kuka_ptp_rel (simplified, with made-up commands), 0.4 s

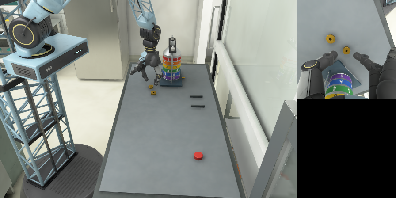R joints -20 44 25 120 -43 25 -85, 477 358 65, 0 0 -100, -96 28 0, 47, tips 0 -39 176, 30 123 159, 0 31 178, -30 121 161. Torso joints 652. Base. Camera 1009 -757 787, -36 74 -57, 90 43 -1

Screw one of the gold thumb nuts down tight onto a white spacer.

PTP_REL {A1 -2.15, A2 2.61, A3 -2.63, A4 -0.76, A5 -1.92, A6 -2.41, A7 1.83}
GRIP(41.5)
SET_thumb({thumb_x 0.0, thumb_y 5.9, thumb_z 0.3})
SET_index({index_x 0.0, index_y 1.3, index_z -1.1})
SET_middle({middle_x 0.0, middle_y 1.9, middle_z 0.3})
SET_ring({ring_x 0.0, ring_y 1.0, ring_z -1.1})
